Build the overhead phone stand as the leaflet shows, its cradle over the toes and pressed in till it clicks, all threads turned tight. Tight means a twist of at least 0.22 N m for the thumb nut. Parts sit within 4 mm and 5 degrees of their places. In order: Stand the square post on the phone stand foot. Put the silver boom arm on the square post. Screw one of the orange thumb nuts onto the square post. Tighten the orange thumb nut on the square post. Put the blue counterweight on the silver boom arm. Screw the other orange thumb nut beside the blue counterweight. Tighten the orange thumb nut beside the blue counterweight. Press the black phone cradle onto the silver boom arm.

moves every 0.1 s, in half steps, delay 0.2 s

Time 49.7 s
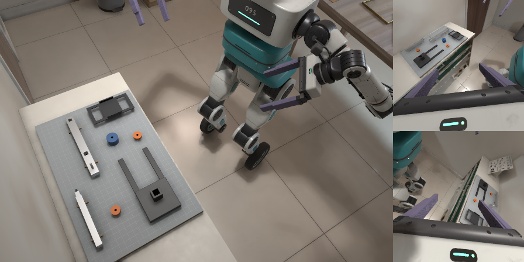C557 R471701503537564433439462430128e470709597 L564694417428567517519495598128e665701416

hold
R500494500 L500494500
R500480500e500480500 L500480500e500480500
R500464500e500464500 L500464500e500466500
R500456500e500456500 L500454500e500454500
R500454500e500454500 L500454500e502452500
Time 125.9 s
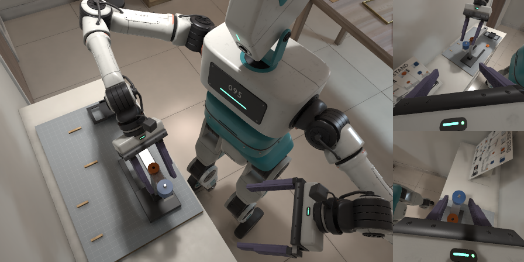C557 R486703342537580454423499437064e435649444 L537681311429567520523495597128e639688305

R467422557496456532500
R466422563497444540500e510464520
R466426571498436544500e513464519
R465432579498430544500e510472520
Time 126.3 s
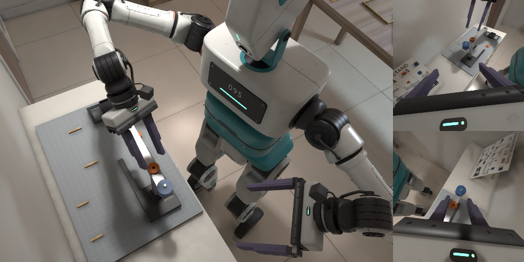C557 R479686354532586460446482418054e437644451 L537681311429567520523495597128e639688305

R463444589501426541500e508482524
R462466597503426537500e504492531
R463492603506426536500e501506541
R465522601508424534500e498520544
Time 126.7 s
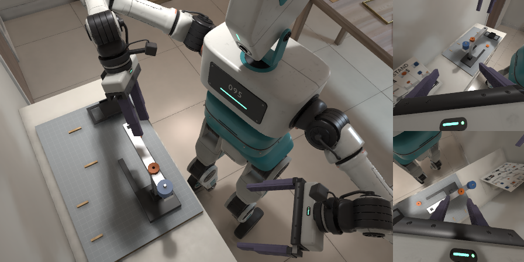C557 R471674373522594473502472404054e438640458 L537681311429567520523495597128e639688305

R466548595511422530500e496530544
R470568586511422528500e495538540
R474580576514424525500e495538536
R480588565516428521500e496536530
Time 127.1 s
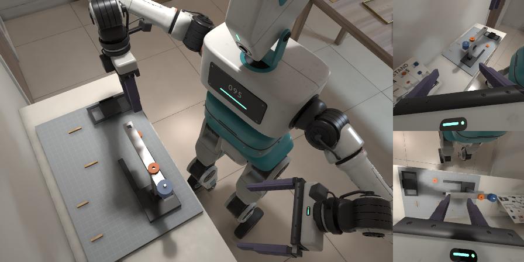C557 R463683393510599487559484421054e437646468 L537681311429567520523495597128e639688305

R484592556516438515500
R485596548510460510500
R486598542505480505500
R491600539
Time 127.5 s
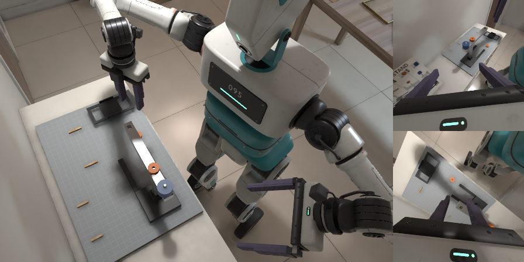C557 R459703406501600499589499454054e437655476 L537681311429567520523495597128e639688305

R492600533
R493602527
R494602523
R497592518
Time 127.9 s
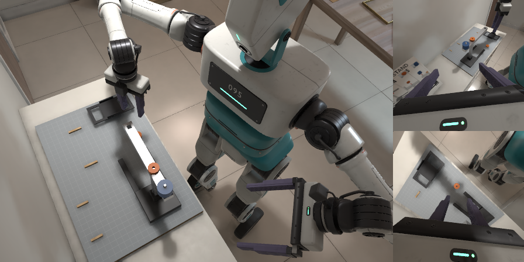C557 R457725413500600500590500457054e440665486 L537681311429567520523495597128e639688305

R498578512e506516513
R499554506e502508509
R500532502e502504502
R500516502
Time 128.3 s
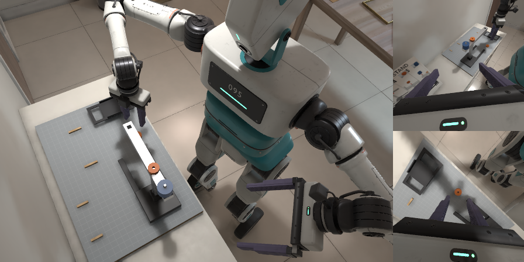C557 R457743416500600500590500457054e442669489 L537681311429567520523495597128e638688305

hold
R500500500
hold
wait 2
R500510500
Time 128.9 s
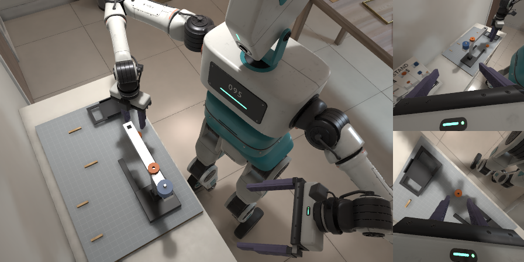C557 R457745416500600500590500456054e442670489 L537681311429567520523495597128e638688305

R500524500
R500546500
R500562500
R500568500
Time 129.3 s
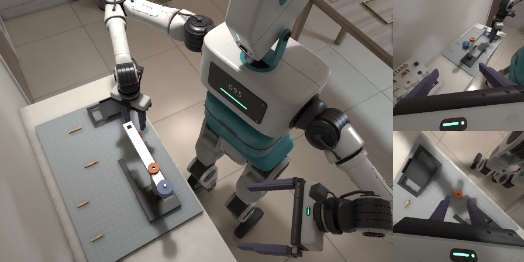C557 R457750416500600500590500456054e441671489 L537681311429567520523495597128e638688305

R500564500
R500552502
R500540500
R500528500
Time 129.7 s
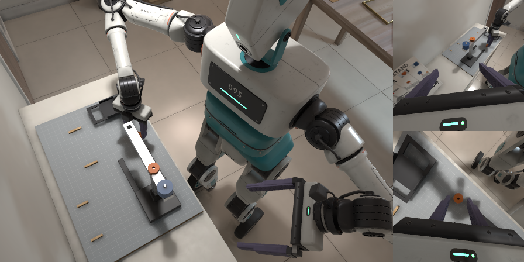C557 R457765416500600500590500456054e440675486 L537681311429567520523495597128e638688305

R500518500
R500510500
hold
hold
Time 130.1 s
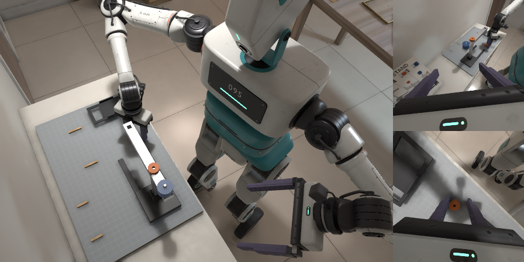C557 R457768416500600500590500456054e440677485 L537681311429567520523495597128e638688305

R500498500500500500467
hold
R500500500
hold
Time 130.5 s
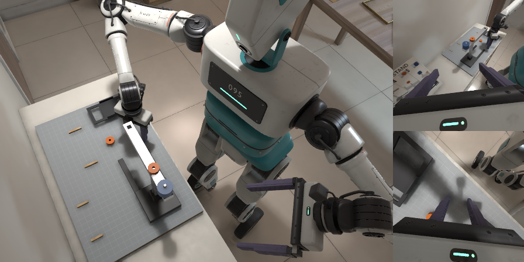C557 R457768416500600500590500456054e440677485 L537681311429567520523495597128e638688305

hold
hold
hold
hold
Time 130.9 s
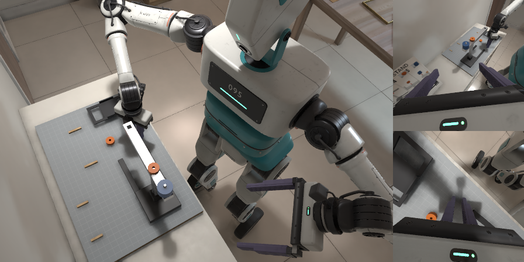C557 R457768416500600500590500456021e440677485 L537681311429567520523495597128e638688305

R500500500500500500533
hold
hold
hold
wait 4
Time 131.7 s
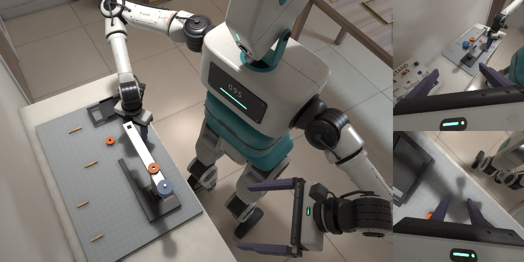C557 R457768416500600500590500456054e440677485 L537681311429567520523495597128e638688305

R500492500
R500478500
R500458500
R500434500
R500422500
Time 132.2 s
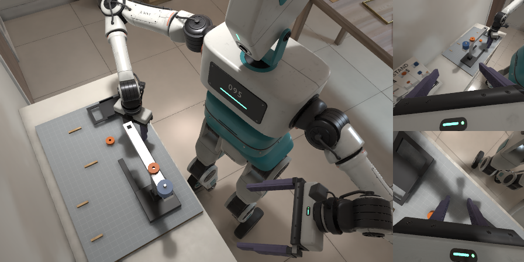C557 R457763416500600500590500456054e441675487 L537681311429567520523495597128e638688305

R500422500
R500438500
R500458500
R500478500
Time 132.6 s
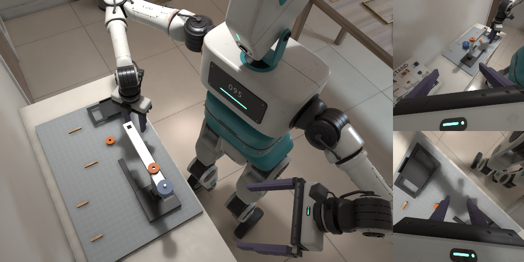C557 R457746416500600500590500456054e442671490 L537681311429567520523495597128e638688305

R500492500
hold
R500500500
hold
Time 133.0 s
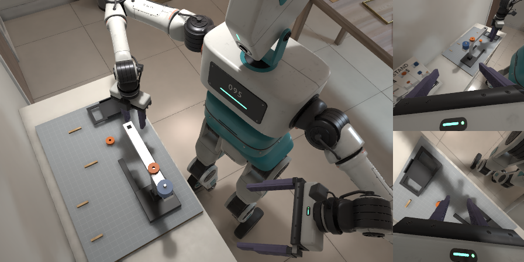C557 R457744416500600500590500456054e442671490 L537681311429567520523495597128e638688305

R492498499e498492500
R477496494
R452492487500504500500
R424486480500508500500
R409488475500510500500
